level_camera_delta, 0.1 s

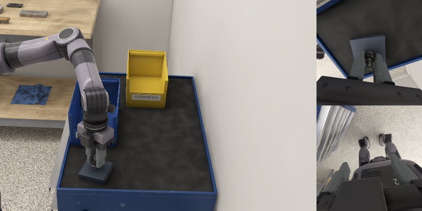R -484 614 889, 0 100 0, -68 0 -73, 94. L -123 806 901, 0 100 -1, 84 -1 -54, 23. Camera 858, 4 55 83, 100 -7 0

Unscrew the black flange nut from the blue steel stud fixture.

R500500500 L499502499501467500510
